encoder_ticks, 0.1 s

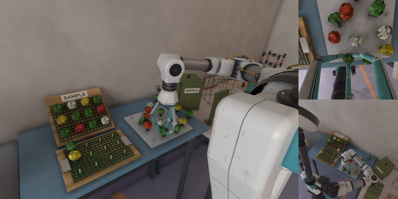R joints 83 46 -80 118 -97 95 16, 413 -116 872, 0 0 -100, -58 -82 0, 34, tips 0 -22 199, 20 11 199, -22 13 199. Torso joints 302. Base. Camera -32 310 1345, 71 -53 -47, -57 -82 6
2989,2575,1136,3392,950,3130,2232,34,0,-22,199,20,11,199,-22,13,199,302,0,0,2048

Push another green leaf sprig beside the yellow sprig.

3001,2575,1145,3394,965,3142,2235,18,0,-17,197,11,7,196,-13,7,196,302,0,0,2048
